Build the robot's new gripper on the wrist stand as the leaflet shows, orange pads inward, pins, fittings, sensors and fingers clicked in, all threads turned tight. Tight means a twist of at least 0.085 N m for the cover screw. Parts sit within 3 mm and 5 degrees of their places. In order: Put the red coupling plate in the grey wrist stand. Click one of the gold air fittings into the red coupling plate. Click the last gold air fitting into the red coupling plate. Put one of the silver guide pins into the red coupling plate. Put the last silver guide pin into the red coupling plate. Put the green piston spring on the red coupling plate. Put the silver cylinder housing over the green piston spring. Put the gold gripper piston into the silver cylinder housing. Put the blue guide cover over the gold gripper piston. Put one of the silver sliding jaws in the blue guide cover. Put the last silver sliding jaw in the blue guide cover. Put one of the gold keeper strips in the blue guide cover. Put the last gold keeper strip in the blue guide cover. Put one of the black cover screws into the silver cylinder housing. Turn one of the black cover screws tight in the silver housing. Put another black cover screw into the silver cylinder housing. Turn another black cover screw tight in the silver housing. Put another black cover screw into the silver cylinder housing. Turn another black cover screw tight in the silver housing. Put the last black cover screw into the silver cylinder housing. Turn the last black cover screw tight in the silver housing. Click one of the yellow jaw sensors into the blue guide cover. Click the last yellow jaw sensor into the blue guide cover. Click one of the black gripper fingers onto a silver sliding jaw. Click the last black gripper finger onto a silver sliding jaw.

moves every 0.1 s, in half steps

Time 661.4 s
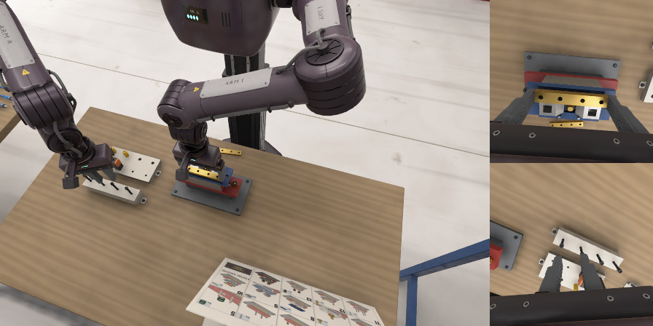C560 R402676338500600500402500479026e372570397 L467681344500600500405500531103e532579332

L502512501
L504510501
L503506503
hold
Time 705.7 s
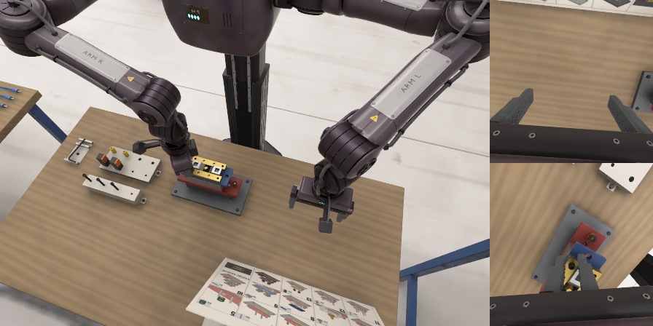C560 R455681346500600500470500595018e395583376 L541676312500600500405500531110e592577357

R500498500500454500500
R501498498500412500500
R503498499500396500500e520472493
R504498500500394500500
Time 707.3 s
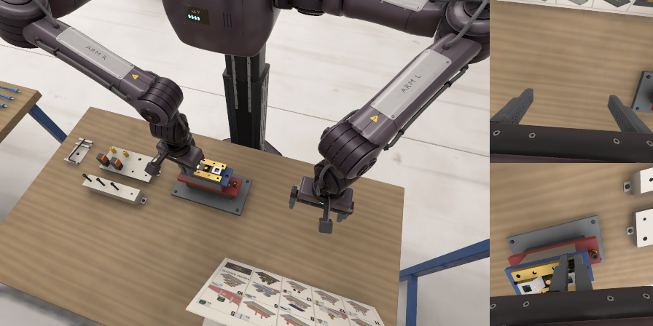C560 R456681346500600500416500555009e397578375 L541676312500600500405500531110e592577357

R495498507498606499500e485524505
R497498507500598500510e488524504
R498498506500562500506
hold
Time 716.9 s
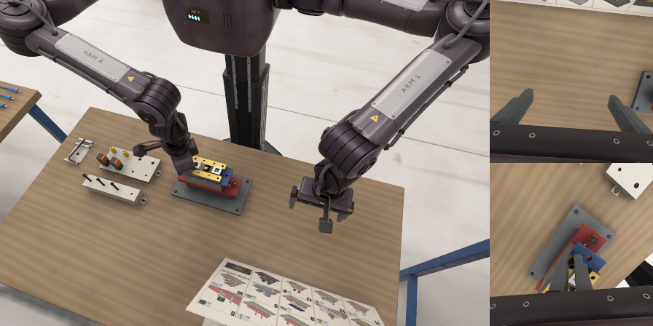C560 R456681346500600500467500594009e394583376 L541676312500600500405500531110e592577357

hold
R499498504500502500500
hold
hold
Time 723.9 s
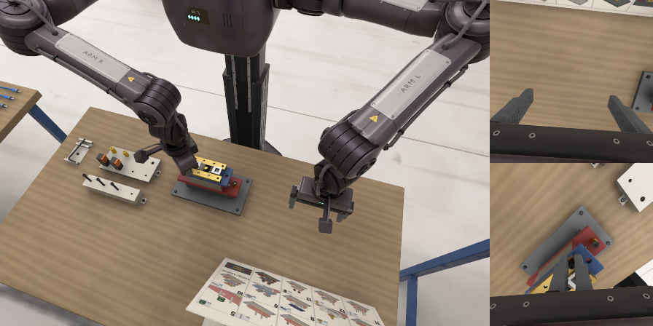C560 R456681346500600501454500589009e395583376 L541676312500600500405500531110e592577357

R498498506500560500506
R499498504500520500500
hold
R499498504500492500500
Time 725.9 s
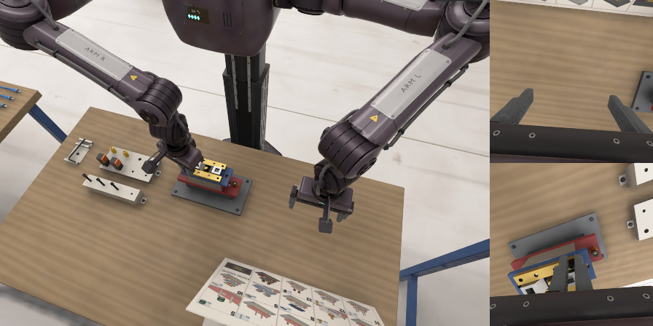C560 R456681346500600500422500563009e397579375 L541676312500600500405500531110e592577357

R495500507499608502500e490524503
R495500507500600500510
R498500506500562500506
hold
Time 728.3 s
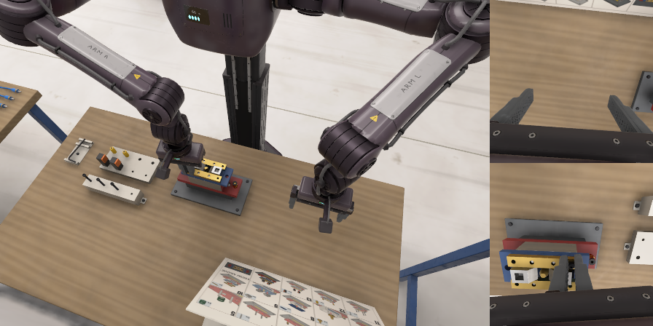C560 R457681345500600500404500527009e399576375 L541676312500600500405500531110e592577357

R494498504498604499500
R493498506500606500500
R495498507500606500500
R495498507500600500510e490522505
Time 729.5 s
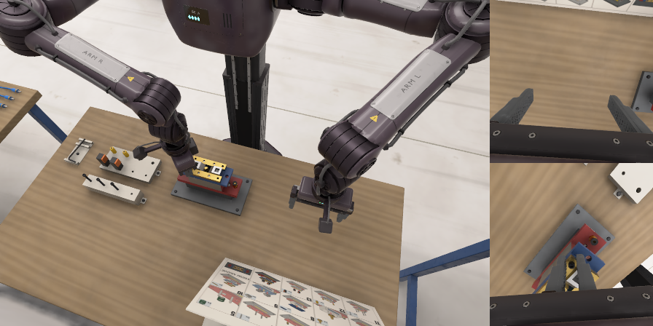C560 R456681346500600500447500585015e395583376 L541676312500600500405500531110e592577357

R503500499500396500500
R504500500500394500500e518472492
R504498500500394500500
R504498501500400500485
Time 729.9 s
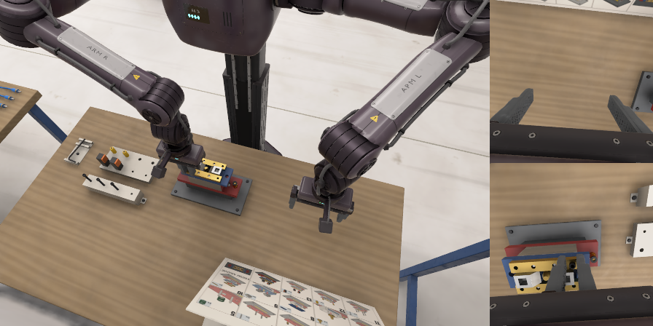C560 R457681345499600500402499520015e398577375 L541676312500600500405500531110e592577357

R501500503500438500500
R499498502
hold
R499498504499500497500
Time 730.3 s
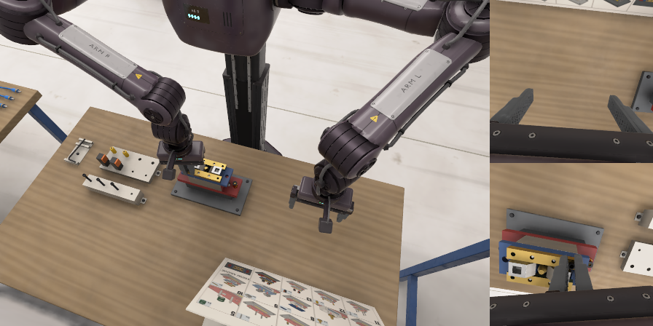C560 R457681345499600500400499503008e400575374 L541676312500600500405500531110e592577357

hold
hold
hold
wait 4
R496498505500546500500e500506500
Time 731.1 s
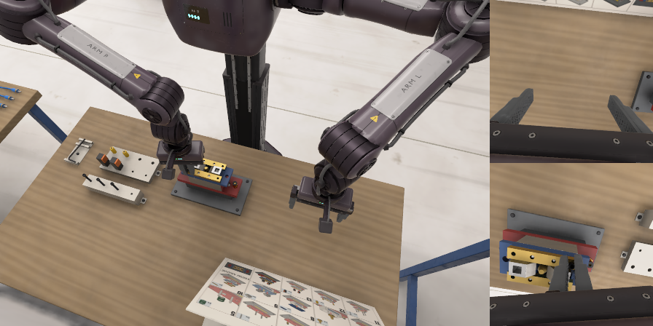C560 R457681345500600500400500503008e399575375 L541676312500600500405500531110e592577357

R493498506500592500500
R493498506500606500500
R494498509500606500500
R494498509500606500500
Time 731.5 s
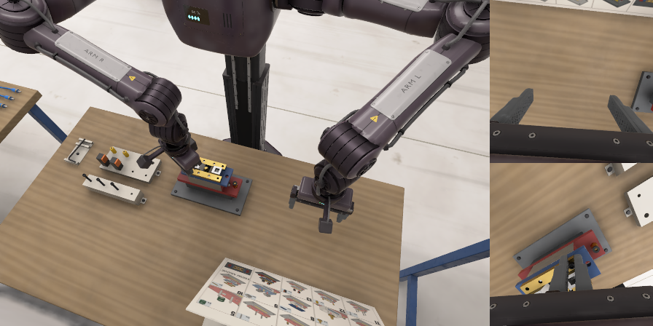C560 R456681346500600500437500578008e396581376 L541676312500600500405500531110e592577357

R496498509500598500510e492524503
R497498507500560500506
R498498506500520500500
hold
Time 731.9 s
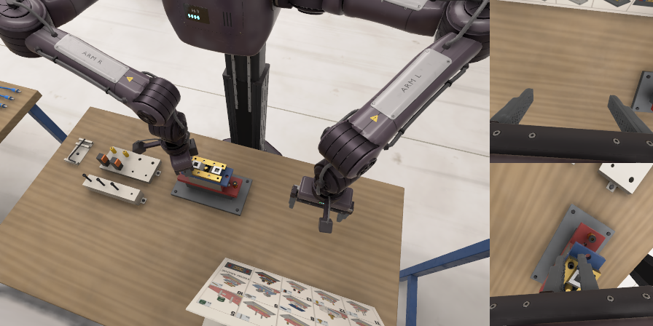C560 R455681347500600500470500595018e394584376 L541676312500600500405500531110e592577357

R499498502500492500500
R500498500500454500500
R503500499500414500500
R503500497500396500500e518472492
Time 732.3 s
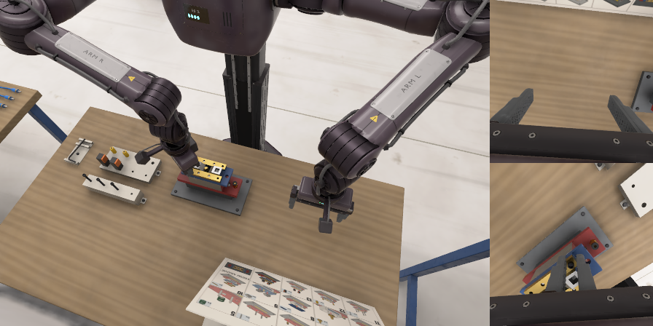C560 R456681346500600500431500573014e395582376 L541676312500600500405500531110e592577357

R503498497500394500500
R504496500500394500500
R504498501500400500486
R501500503500438500500
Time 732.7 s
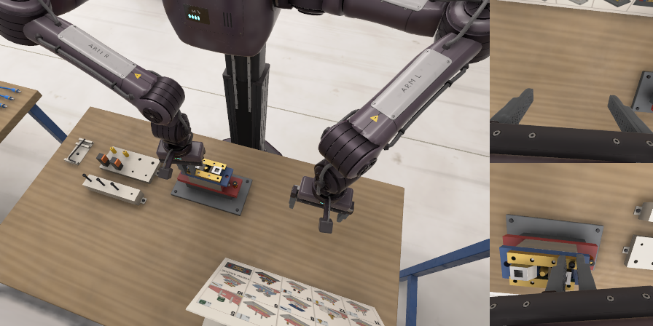C560 R457681345499600500400499506014e399576375 L541676312500600500405500531110e592577357

hold
R499498504501498498500
R499498504500508500500
R496498505500546500500e500506500
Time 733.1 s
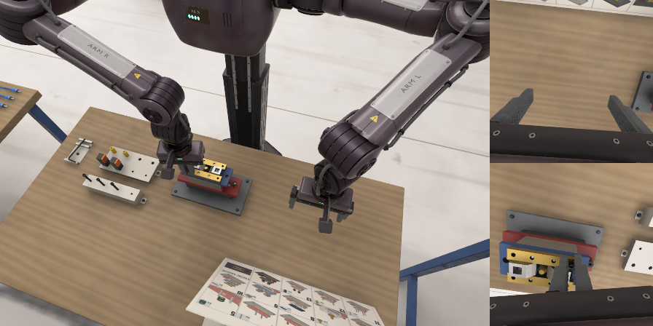C560 R457681345500600500400500510008e399575374 L541676312500600500405500531110e592577357

R494498504500586500500
R493498506500604500500
R494498509500606500500
R494498509500606500500
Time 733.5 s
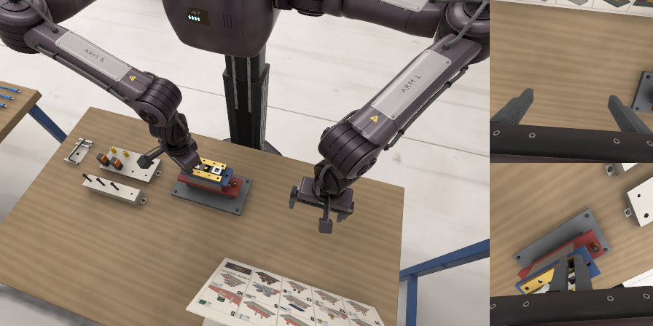C560 R456681346500600500437500577008e396581376 L541676312500600500405500531110e592577357

R496498509500600500510
R497498507500562500506e497510501
R498498506500520500500e503500499
hold
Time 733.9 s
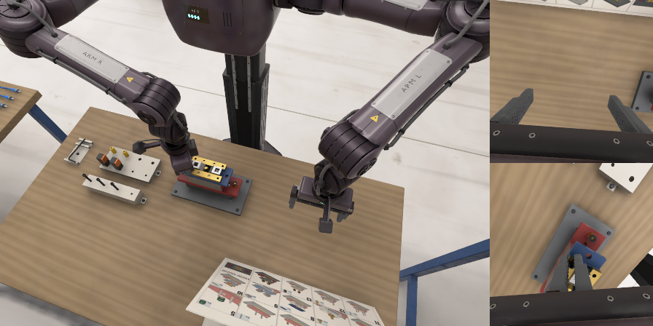C560 R455681347500600500470500595014e394584376 L541676312500600500405500531110e592577357

hold
hold
R499500502500492500500
R500500500500454500500
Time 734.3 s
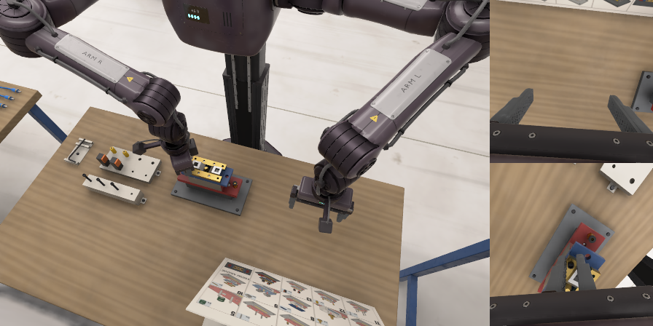C560 R455681347500600501463499593014e394584376 L541676312500600500405500531110e592577357

R501498498500414500500
R503498497500396500500e518470492
R505498498500394500500
R504498500500394500500
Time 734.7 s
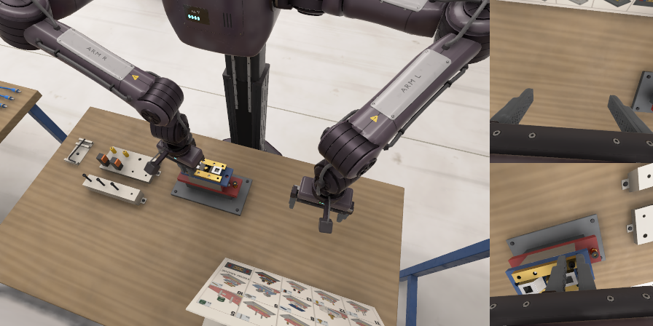C560 R456681345499600500408499539014e397578375 L541676312500600500405500531110e592577357

R504498501501400498486
R500500504501438498500
R499498504498480499500
hold
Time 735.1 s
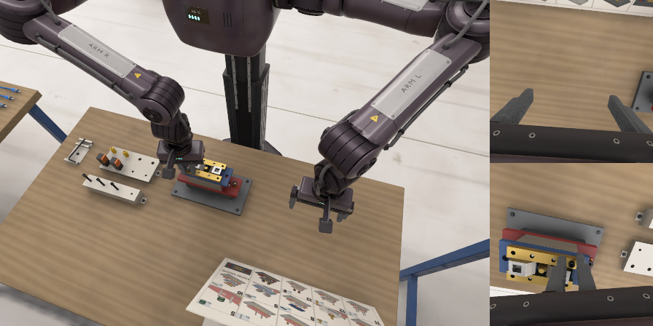C560 R457681346500600500400500502011e399575375 L541676312500600500405500531110e592577357

hold
R499500502500500500500
R499500502500508500500
R497500503500546500500e496508500
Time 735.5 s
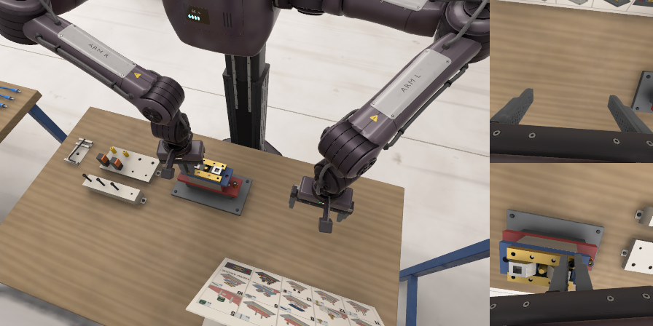C560 R457681346500600500401500510009e399575375 L541676312500600500405500531110e592577357

R495500502500586500500
R494500504500604500500
R493500506498606499500
R493498506498606499500e487524506
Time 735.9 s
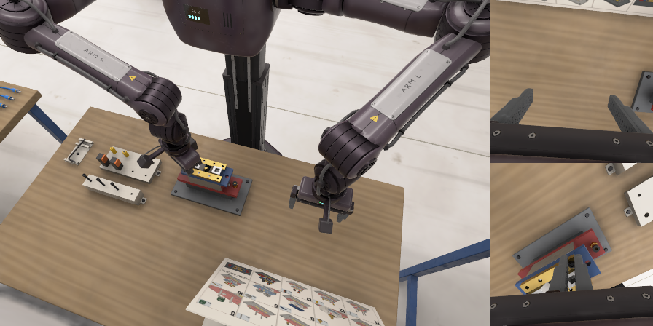C560 R456681346500600500437500577009e395581376 L541676312500600500405500531110e592577357

R494498509500600500510
R495498507500562500506
hold
hold
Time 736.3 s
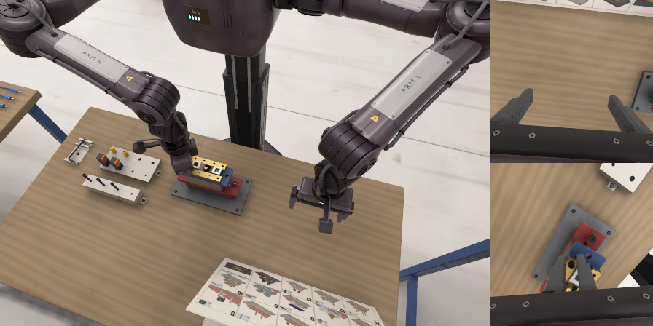C560 R456681347500600500470500595015e394584377 L541676312500600500405500531110e592577357

R499498504502500501500
R499500502
R499500502500492500500
R500500500500454500500
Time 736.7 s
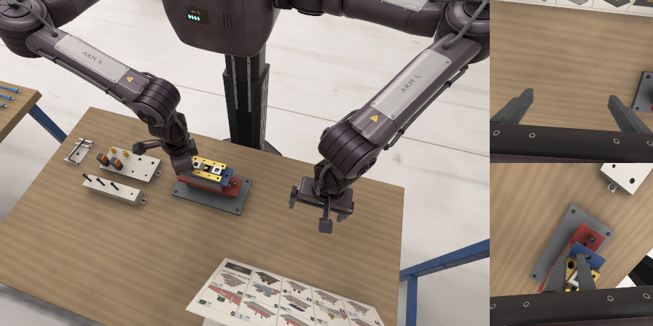C560 R455681347500600501463499593015e394584376 L541676312500600500405500531110e592577357

R503498499500414500500
R503498499498396499500
R504498500498392499500e520468493
R504498500500392500500
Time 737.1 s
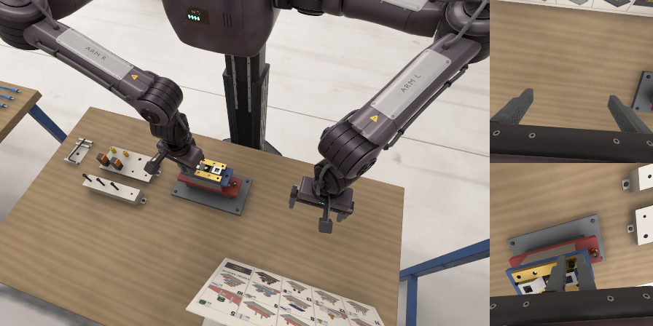C560 R456681346500600500408500539015e397579375 L541676312500600500405500531110e592577357

R504498501500400500485
R501498503500440500500
R499498504500480500500
hold
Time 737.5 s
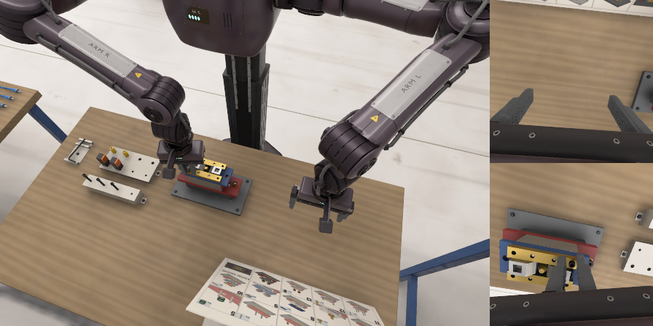C560 R457681346500600500400500502009e399575374 L541676312500600500405500531110e592577357

hold
hold
R499500502500508500500
R497500503500546500500
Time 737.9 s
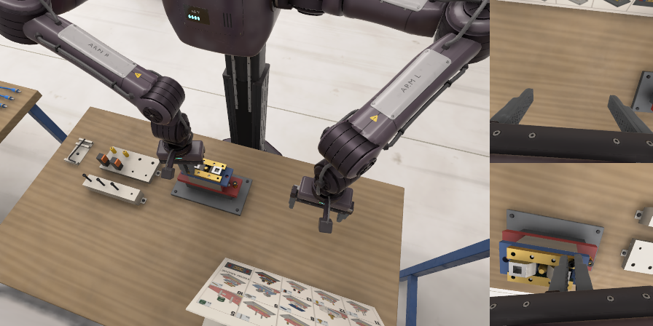C560 R457681346500600500400499510009e399575374 L541676312500600500405500531110e592577357

R494500504498586499500
R494500504498604499500e488526504
R493500506500608500500
R493500506500606500500
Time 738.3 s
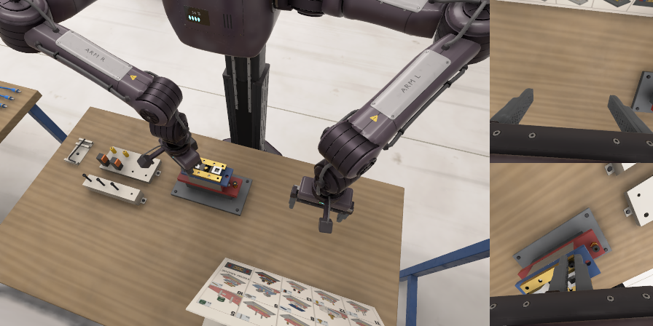C560 R456681346500600500437500578009e396581376 L541676312500600500405500531110e592578357

R494500509500598500510
R495500507500562500506
hold
R497498503500502500500
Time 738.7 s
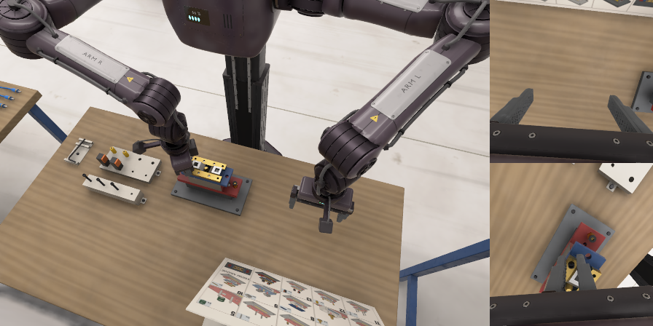C560 R455681347500600500470500595015e394585376 L541676312500600500405500531110e593578357

R499498504500492500500
R502498501500454500500e509486495
R503500499500414500500
R503498497500396500500e518470492
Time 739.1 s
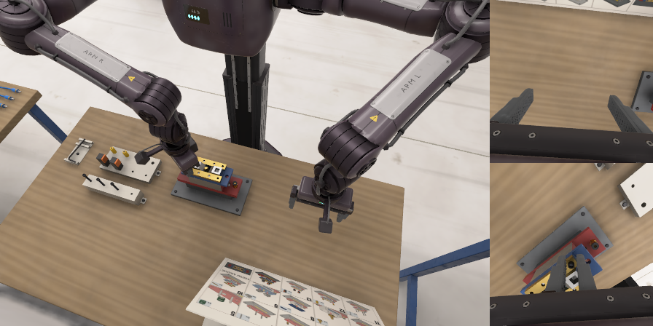C560 R456681346500600500432500573015e395582376 L541676312500600500405500531110e592577357

R504498500500392500500
R504498500500392500500
R504498501500400500485
R501498503501440498500e510480497
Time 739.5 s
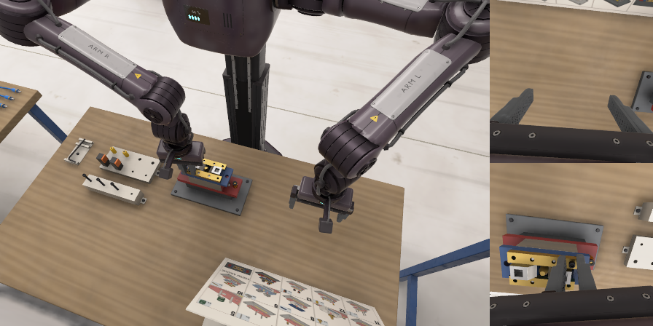C560 R457681345500600500400500506015e399576374 L541676312500600500405500531110e592577357

R499498504501480498500
hold
R499500502
hold
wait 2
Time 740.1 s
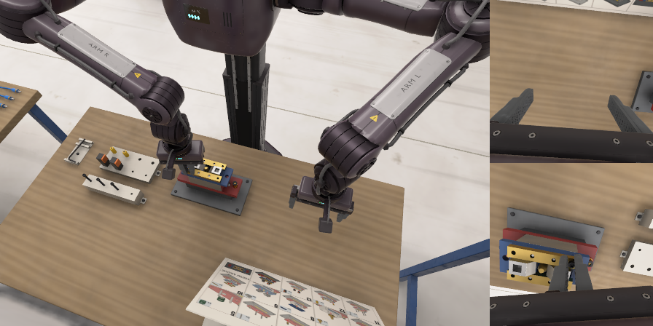C560 R457681346500600501400500502009e399575374 L541676312500600500405500531110e592577357

R497500503498546499500
R494500504498592499500
R493500506500606500500
R493500506500608500500e488528504
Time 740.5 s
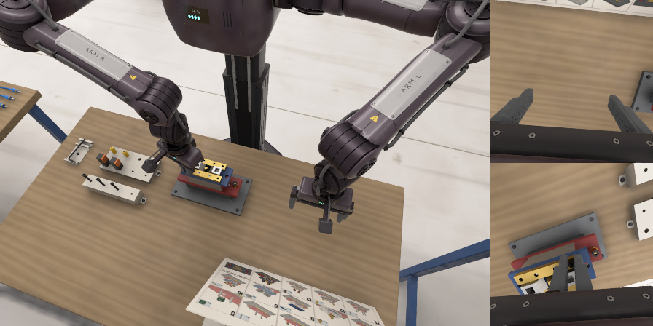C560 R456681346500600500416500554009e396580375 L541676312500600500405500531110e592577357

R494500509500608500500e492522503
R494500509500598500510e491528505
R495500507500560500506e495518502
R496500505500520500500e500506500
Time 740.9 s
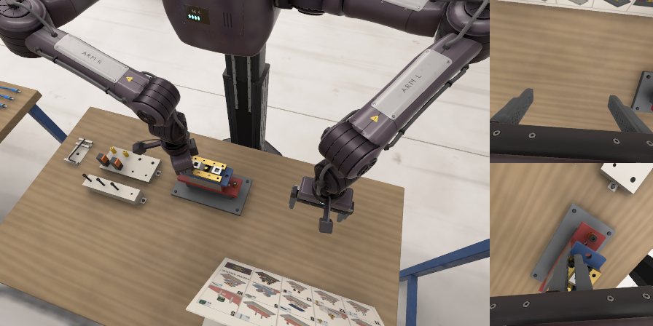C560 R456681346500600500469500595009e394584376 L541675312500600500405500531110e592577357

hold
hold
R499498502500500500500
R501498503500492500500
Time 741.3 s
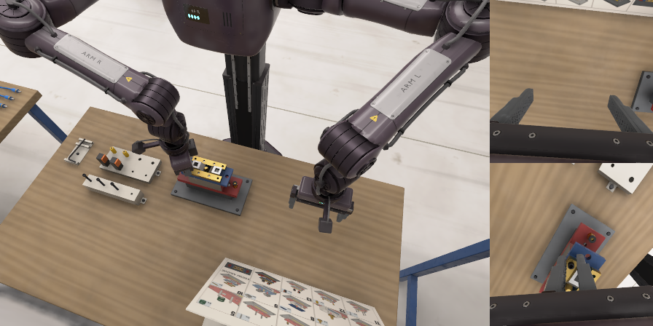C560 R455681347500600500469500595015e394584376 L541676312500600500405500531110e592577357

R502498501500454500500
R503498499500414500500
R503498499500396500500
R503500499500394500500e523470492
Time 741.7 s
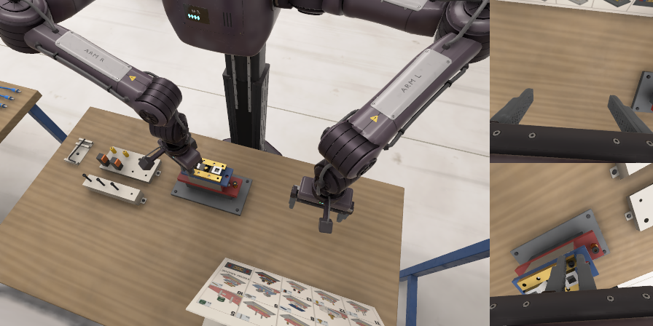C560 R456681346500600501418500557015e396581375 L541676312500600500405500531110e592577357

R503500499500394500500
R504498501500400500485
R501498503500438500500
R499498502
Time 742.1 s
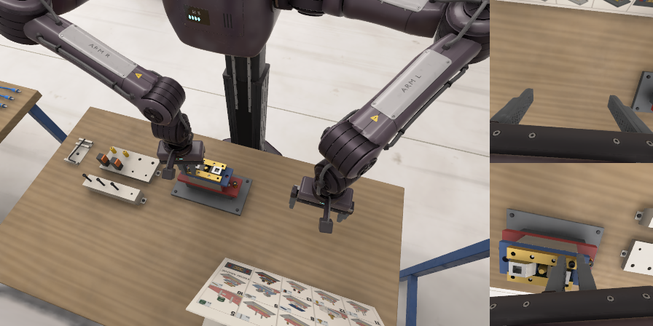C560 R457681345499600500400499503014e399575374 L541676312500600500405500531110e592577357

hold
hold
hold
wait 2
R497498503498546499500
